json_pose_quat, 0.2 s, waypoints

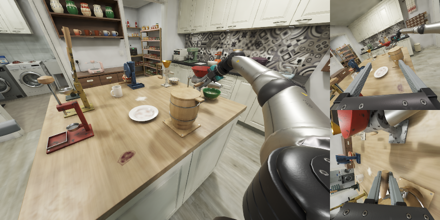R 472 -626 1118, 71 0 -71, -71 0 -71, 19. L 362 68 1252, 29 -96 -7, -92 -25 -31, 80. Camera 80 -54 1346, 67 -52 -53, -61 -79 0
{"right": {"position": [0.472, -0.626, 1.118], "rotation": [0.273, -0.653, 0.653, -0.270], "gripper": 0.019}, "left": {"position": [0.362, 0.068, 1.252], "rotation": [0.315, 0.510, -0.524, 0.605], "gripper": 0.080}}

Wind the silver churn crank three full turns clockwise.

{"right": {"position": [0.529, -0.624, 1.038], "rotation": [0.309, -0.637, 0.636, -0.306], "gripper": 0.014}, "left": {"position": [0.363, 0.068, 1.252], "rotation": [0.316, 0.510, -0.524, 0.605]}}
